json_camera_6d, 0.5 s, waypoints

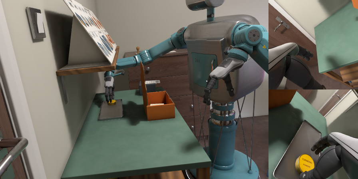R -141 57 1284, 8 98 18, -13 19 -97, 65, tips 15 7 125, 21 87 126, 4 87 125. L 302 26 738, 9 95 28, 91 -20 37, 96, tips 15 12 123, 21 -106 124, 4 -106 125. Base. Camera 1205, -9 -95 -28
{"right": {"position": [-0.141, 0.057, 1.284], "rotation": [0.988, -0.058, -0.146, -0.133, 0.187, -0.973], "gripper": 0.065, "thumb": [0.015, 0.007, 0.125], "index": [0.021, 0.087, 0.126], "middle": [0.004, 0.087, 0.125]}, "left": {"position": [0.302, 0.026, 0.738], "rotation": [-0.406, -0.225, 0.886, 0.909, -0.198, 0.366], "gripper": 0.096, "thumb": [0.015, 0.012, 0.123], "index": [0.021, -0.106, 0.124], "middle": [0.004, -0.106, 0.125]}, "base": [0.000, 0.000, 0.000]}

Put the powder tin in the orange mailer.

{"right": {"position": [-0.139, 0.074, 1.290], "rotation": [0.988, -0.056, -0.147, -0.124, 0.297, -0.947], "gripper": 0.065, "thumb": [0.015, 0.007, 0.125], "index": [0.021, 0.086, 0.126], "middle": [0.004, 0.087, 0.125]}, "left": {"position": [0.302, 0.026, 0.738], "rotation": [-0.406, -0.225, 0.886, 0.909, -0.198, 0.366], "gripper": 0.096, "thumb": [0.015, 0.012, 0.123], "index": [0.021, -0.106, 0.124], "middle": [0.004, -0.106, 0.125]}, "base": [0.000, 0.000, 0.000]}
